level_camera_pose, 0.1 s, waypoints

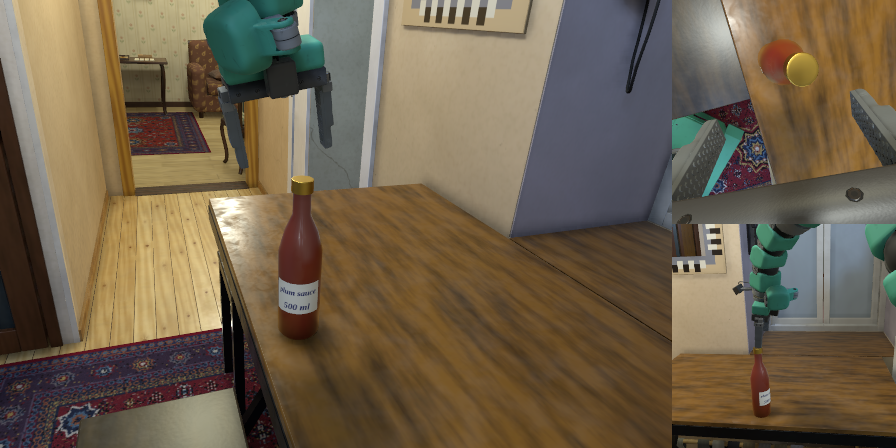R -55 148 566, 13 97 21, 92 -20 34, 97. Camera 447, 2 40 92, 100 -6 0
R486537392513597521592480534097

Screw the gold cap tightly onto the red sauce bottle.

R484535389516595526591476533097
